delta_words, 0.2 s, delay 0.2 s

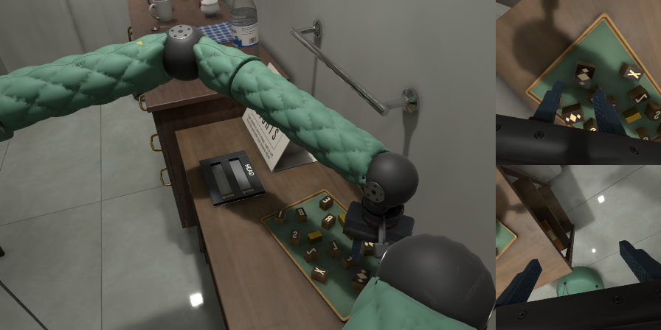R 129 492 175, 0 100 0, 0 0 -100, 110. L 196 633 459, -1 100 0, -89 -1 45, 43. Camera 711, -4 64 77, 100 7 0

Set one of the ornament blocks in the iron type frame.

R right 0 tipaway 0 L right 1 down 8 tipaway 0
